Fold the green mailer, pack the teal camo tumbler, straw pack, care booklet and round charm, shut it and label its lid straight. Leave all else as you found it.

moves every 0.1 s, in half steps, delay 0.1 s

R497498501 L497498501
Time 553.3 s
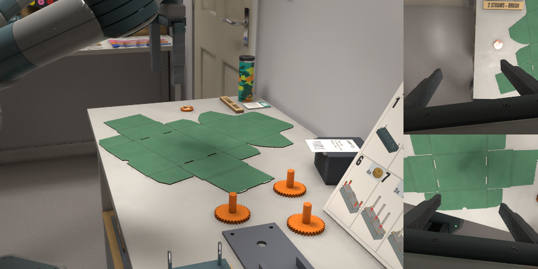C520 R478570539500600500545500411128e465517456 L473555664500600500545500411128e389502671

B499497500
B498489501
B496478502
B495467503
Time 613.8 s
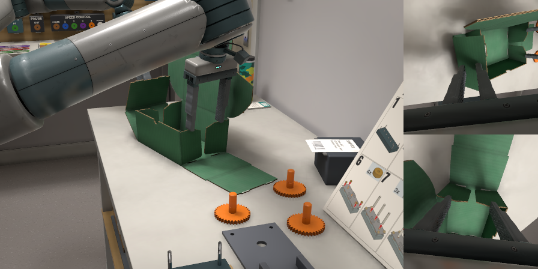C520 R502600535491599513422501437085e503519442 L461589586530587460553450431025e357533627

L555538423500500500529
L547548434505500503500
L538550446510500506507
L525554464518500513500e574484475
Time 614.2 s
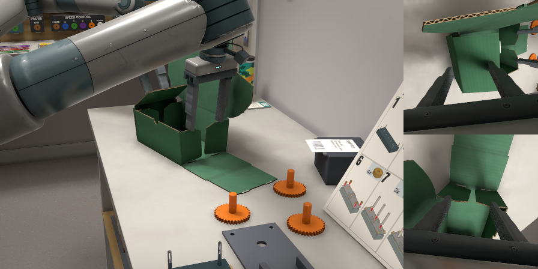C520 R502600535491599513422501437085e503519442 L471594572530587461553451431085e372531624

L515558478524500518495e578474468
L504562493528500523500e578470464
L497560501532500525490
L493552508533500523500
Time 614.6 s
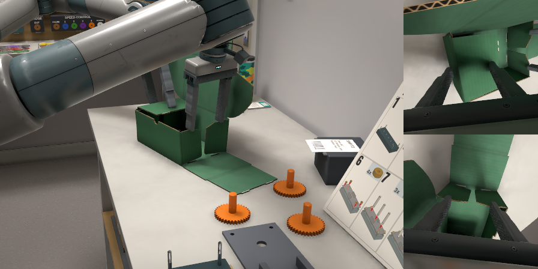C520 R502600535491599513422501437085e503519442 L474604569521594473557466426071e384527619

L491542511531500522500
L492526509523500516500
hold
hold
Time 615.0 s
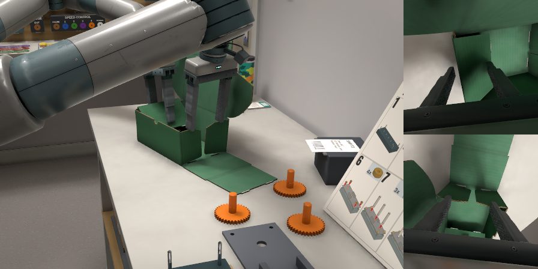C520 R502600535491599513422501437085e503519442 L473610570510599487560483422070e391524615

hold
hold
hold
hold
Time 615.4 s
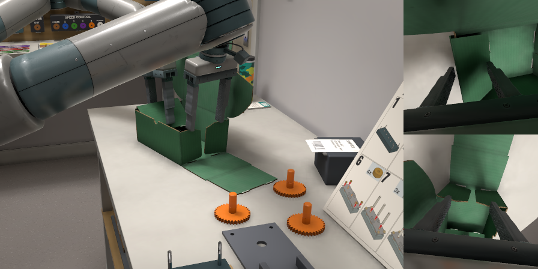C520 R502600535491599513422501437084e503519442 L472611571509599489560486422070e392523614

L499502497
hold
hold
hold
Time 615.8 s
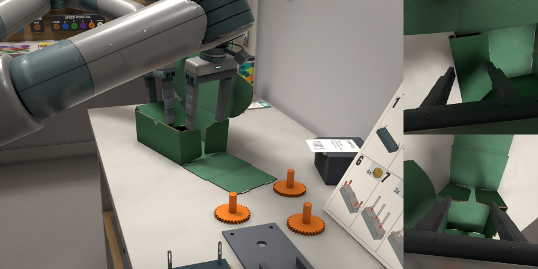C520 R502600535491599513422501437084e503519442 L472611570509599489560486422070e392523614

L505506507511500493500
R498516496498500499497 L510512515522498482491
L516514521531498474500
R498516496498500499494 L517514523535498471483
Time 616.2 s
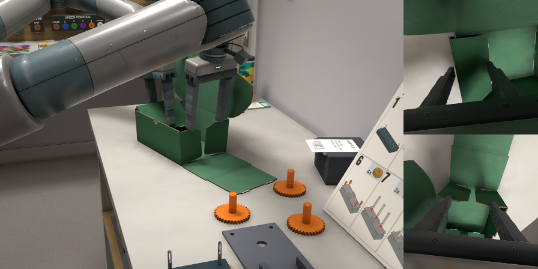C520 R502600535491599513422501437084e503519442 L473612572514599496560488421062e391522614

L518512524535498471500e507476488
R498516496500500500490 L517512523535498471491e512480486
L517512523533498470500e515486486
L518512522534498469492e520498489
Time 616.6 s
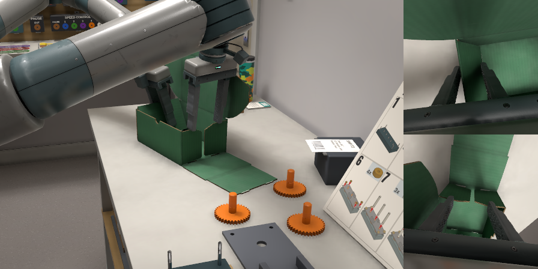C520 R502600535491599513422501437074e503519442 L476614575528595512559493420045e392519612

L517512523536498470500e526510492
L516510525536496470491e530530496
L516510525535496471500e533542498
R499514497 L516510525532496472490e530556503
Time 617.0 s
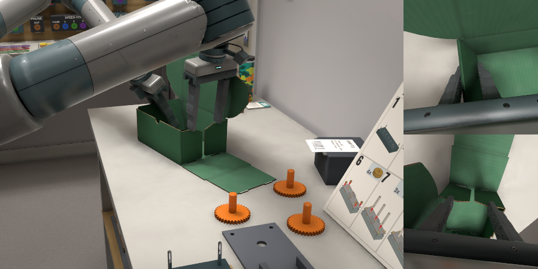C520 R502600535491599514422501437074e503519442 L479616579545583532560499420030e396521611

L510508522525498480500e523546504
L505510515516498488490
L501508510509498496490
L501508505505496499492
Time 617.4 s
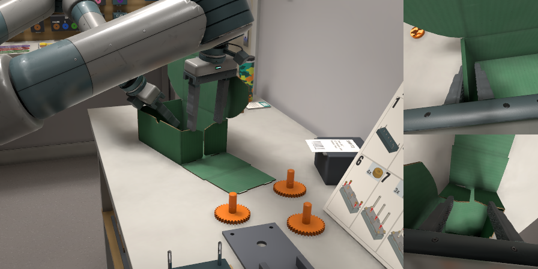C520 R502600535491599513422501437074e503519442 L480617582554574540559501419017e397526612

L502508504504494500493
L502508504504494500494
L505520503508494498494
L507532504509494496495
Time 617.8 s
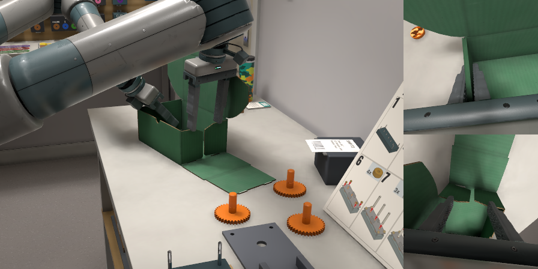C520 R502600535491599513422501437074e503519442 L480617582555574540559500419010e396527613

L507538504510494494495
L509544505509494496495e532554497
L507546504508494498500e532562497
L509548505508494498500e527564501
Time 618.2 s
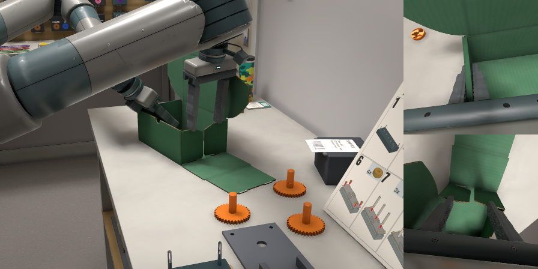C520 R501600535491599513422502437074e503520443 L480618582557571541559500419009e397529613

L509548505509494496500e532556495
L508546507511494497500e535548490
L505540512521492500500
L502542517529492505511
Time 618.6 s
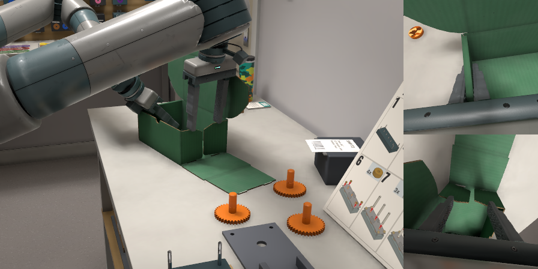C520 R501600535491599513422502437074e503520443 L480619582556572541558500419010e396533615

L497542521539490513500
L495542525546488517521
L500536521
L504536518534488501500
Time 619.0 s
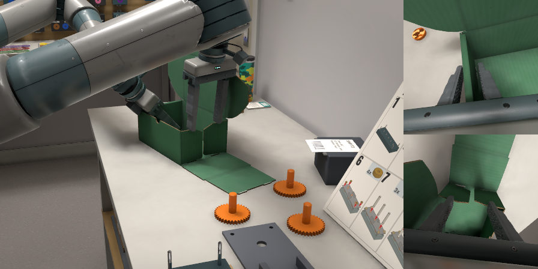C520 R501600535491599513422501437074e503520443 L479620583551573546557511418034e400531612

hold
hold
hold
R494486478498484499500 L508524507514488492500e541522480
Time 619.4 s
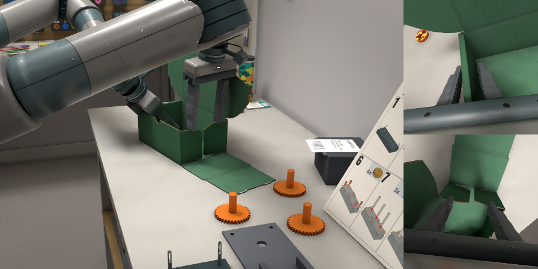C520 R501600535491599513422501437074e503520443 L479620584549573548556515419034e401531611

R491462458499470497460 L510510499500488488486e517516494
R494452441499456495460 L510500494490490485500e497514505
R504452440499452495460 L511492493487492483500
R515470442499450495466 L505490496492494486500
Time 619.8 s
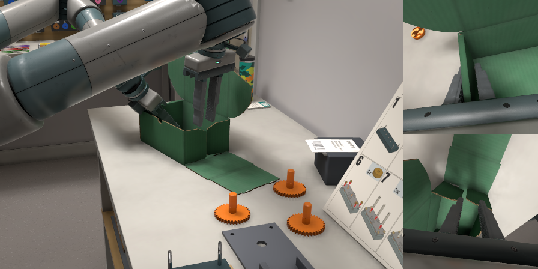C520 R501596529491599511433502425020e503518438 L480620582550575544559508419020e400531612

R523484447499450495500 L501492498497496489487
R531494446499450495500 L499498497
R532500447499450495500 L499502497
R532500447499450495500 L498506499503500499500
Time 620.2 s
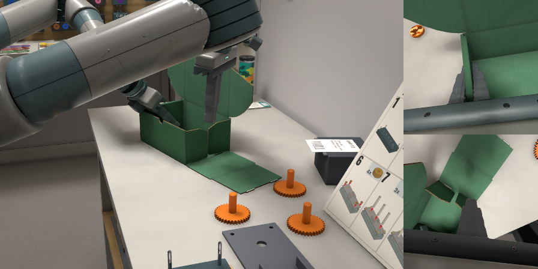C520 R505593520491599508457504410000e505518431 L481619582553573542561501420010e397532614

R532502447499452495500 L498508499503500499497
R534502448499452495500e506512469
R534502448499452495500
R536500449499450495500
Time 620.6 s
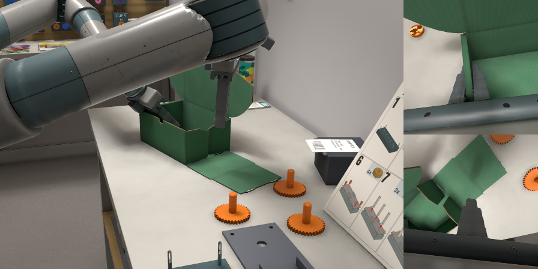C520 R511593511493600505487504401000e506520423 L481619582553574542561501421010e397533614

R535502446499450495500
R537510447499450495500
R539520451499452495500
R546538452497452494500
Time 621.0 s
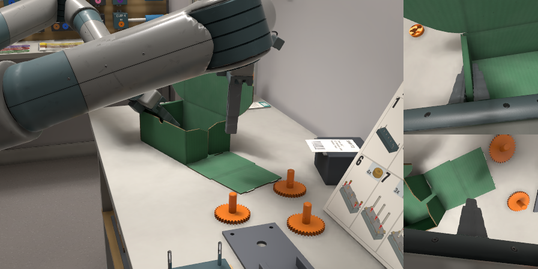C520 R517594504494600503512504401000e507523418 L481619582553574542561501421009e397533614

R551556455497452494500
R557574456499450495500e512544479
R559584457499450495500e513550482
R560590458499450495500e513556482
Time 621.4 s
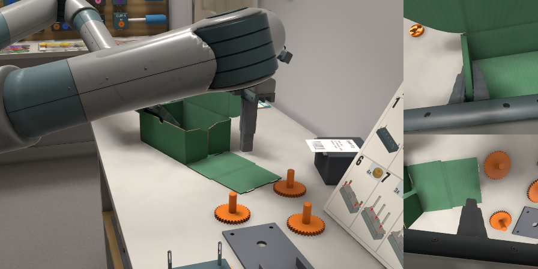C520 R525603497497600501539502408000e509529413 L481619582553574542561501421009e397533614

R557588461499454493500e512556484
R541566473500466496500
hold
R507510495
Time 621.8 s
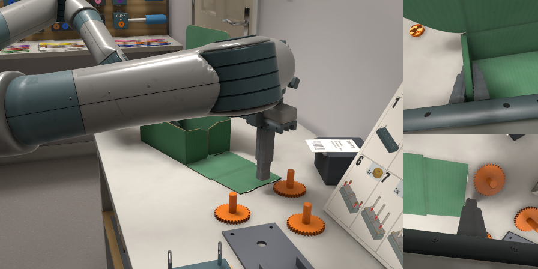C520 R534616491499600500560501420000e511537410 L481619582553574542561501421009e397533614

hold
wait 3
R497498501
R495498501
hold
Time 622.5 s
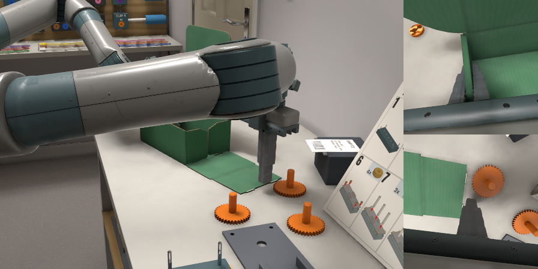C520 R535617490500600500561500421000e511538409 L481619582553574542561501421009e397533614

hold
hold
R501522503
R503544506
R498546512498498499500
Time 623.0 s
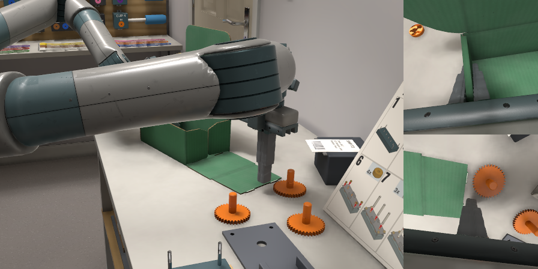C520 R534617491500600500561500421000e511538409 L481619582553574542561501421009e397533614

R490524517
R487488515
R490460510
R488440514
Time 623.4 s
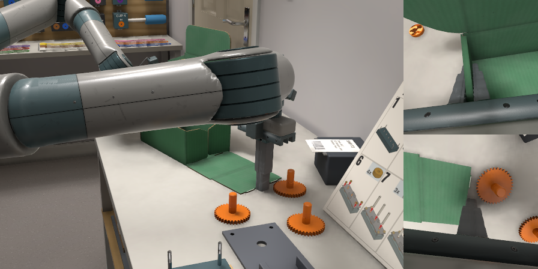C520 R534622493500600499562499421000e511540412 L481619582553574542561501421009e397533614

R484428521503500502500
R477426528507500504500e494466510
R470428536512500507500
R465442542520500514500
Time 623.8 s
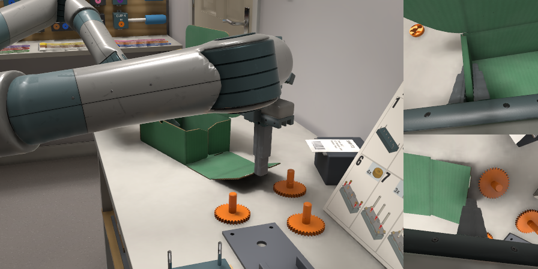C520 R532613495500600500561500421000e511536413 L480619582553574542561501421010e397533614

R462456547526500519500
R460480551530498524500
R458496550534498526500
R463476545535500527500
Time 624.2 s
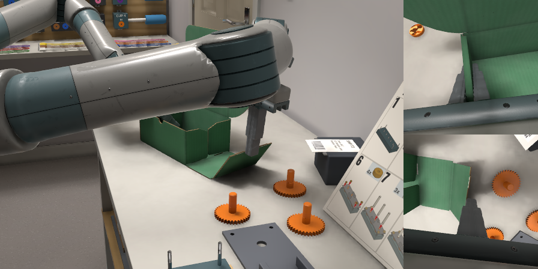C520 R527605501491599511561514422000e510535412 L481619582553574542561501421009e397533614

R464446539535500527500
R459418548534500526500e500510484
R448412563531500522500e499496502
R436424581524500518500
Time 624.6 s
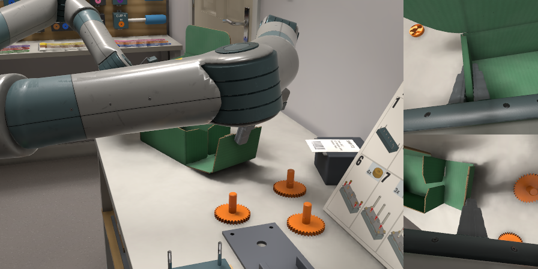C520 R521599509477593529557537427000e511539408 L481619582553574542561501421009e397533614

R427444592515500511525
R429474593508500507500
R433500589503500502540
R442522582502500501530e502504570 L497506501504500500500
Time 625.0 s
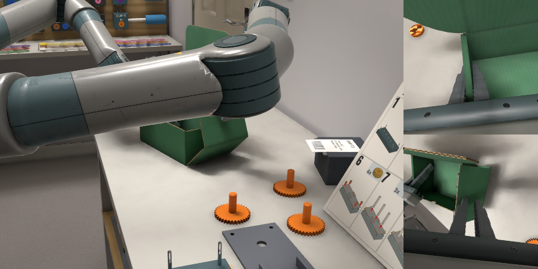C520 R510589522470587539554549431025e511537414 L481619582553574542561501421009e397533614

R448538576500500500538e501508572
R455546567495500497500
R463550553491500492507
R476554535485500487500
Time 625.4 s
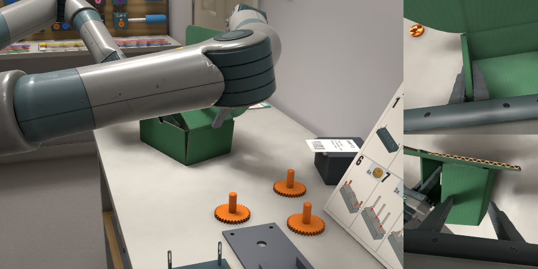C520 R501593535470587538554549431078e511538425 L481619582553574542561501420009e397533614

R486558520479500481495
R494560506472500477500
R501560498468500475486
R506552490468500475500
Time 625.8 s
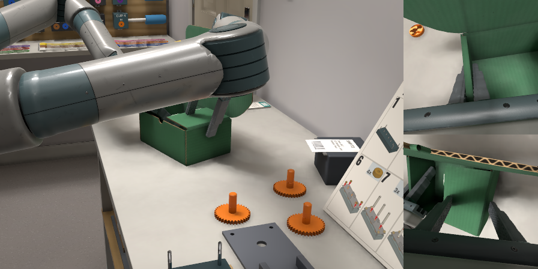C520 R499604540479594527558534426072e509535438 L480619582553574542561501421010e397533614

R507546488470500476500
hold
R504512493e490484526
Re495492513
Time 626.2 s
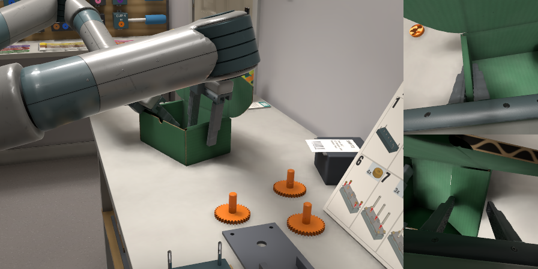C520 R499610538490599513561516422071e507533445 L480619582553573542561501421009e397533614

R501500498498500499500
hold
hold
hold
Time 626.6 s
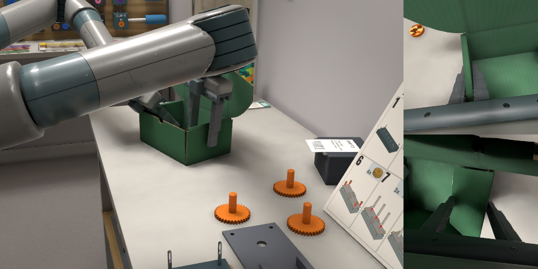C520 R500611538491599511561514422070e506531446 L480619582553573542561501421009e397533614

R509506500505502487500
R519510504513502473491
R527514506517502462500
R531514506518502460491
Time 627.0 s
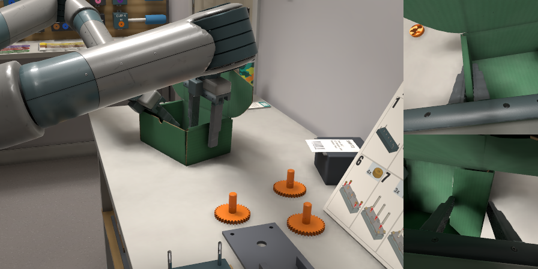C520 R501611539497599513561513422063e506530446 L480619582553573542561501421010e397533614

R529514510519502458500
R529512510521502459491
R527512509521502459500
R527510509520502461492
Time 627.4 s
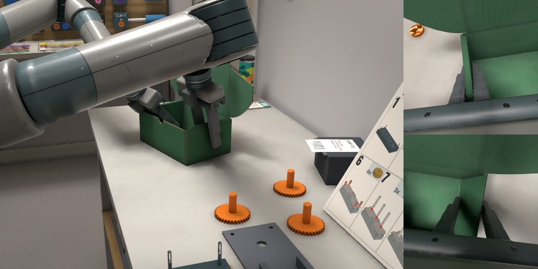C520 R506614540519595524563507422045e506527443 L480619582553573542561501421010e397533614

R528510507518502460500
R530510508519502458490
R531510506519502458500
R528508507520504461491
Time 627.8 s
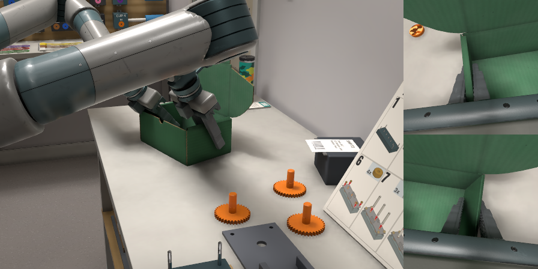C520 R510616542540585534563501422029e505526443 L481619582553573542561501421010e398533614

R524508502514502471500
R516508500
R512508495502502492479 L499506502503502499525
hold
